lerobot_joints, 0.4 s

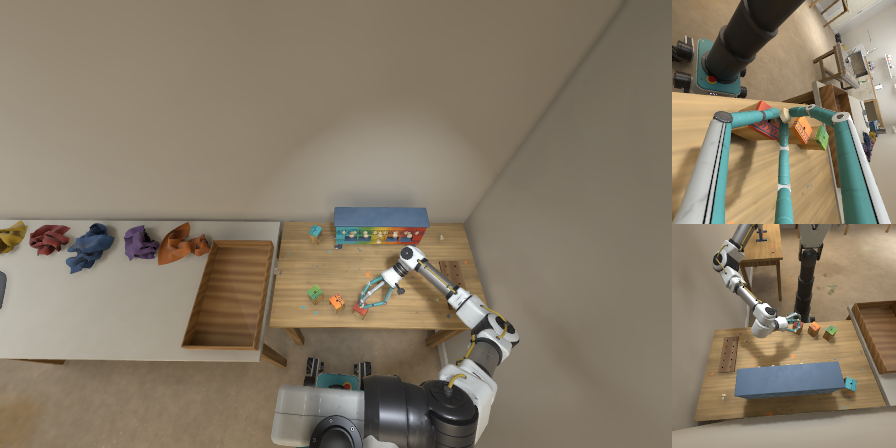R joints 42 44 -62 92 114 -84 -35, 377 -84 925, -53 65 -55, 50 76 42, 14, tips 0 -13 199, 13 7 199, -11 6 199. Torso joints 528. Base. Camera 45 -4 2040, 54 5 -84, 8 -100 0
{"j1.pos": 41.7, "j2.pos": 43.9, "j3.pos": -62.1, "j4.pos": 91.8, "j5.pos": 113.7, "j6.pos": -83.8, "j7.pos": -34.6, "grip.pos": 8, "thumb_x.pos": 0.0, "thumb_y.pos": -13.4, "thumb_z.pos": 198.6, "index_x.pos": 12.6, "index_y.pos": 7.1, "index_z.pos": 198.7, "middle_x.pos": -10.7, "middle_y.pos": 6.1, "middle_z.pos": 198.5, "t1.pos": 527.7, "forward.pos": 0.0, "left.pos": 0.0, "turn_left.pos": 0.0}

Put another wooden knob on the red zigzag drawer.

{"j1.pos": 41.5, "j2.pos": 43.5, "j3.pos": -62.0, "j4.pos": 91.3, "j5.pos": 113.5, "j6.pos": -83.9, "j7.pos": -35.9, "grip.pos": 0, "thumb_x.pos": 0.0, "thumb_y.pos": -8.3, "thumb_z.pos": 196.8, "index_x.pos": 2.5, "index_y.pos": 1.2, "index_z.pos": 194.8, "middle_x.pos": -1.9, "middle_y.pos": 3.7, "middle_z.pos": 195.5, "t1.pos": 527.7, "forward.pos": -0.1, "left.pos": 0.0, "turn_left.pos": 0.0}
